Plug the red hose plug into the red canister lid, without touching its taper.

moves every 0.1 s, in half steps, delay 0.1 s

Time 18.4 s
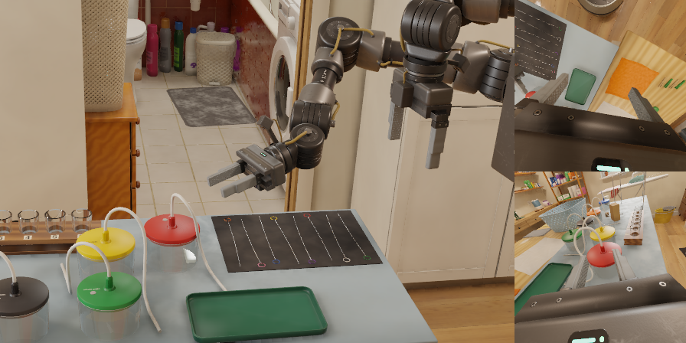C526 R488693631417522449448501586045e554645725 L570645576500600500537500407110e636580569

done
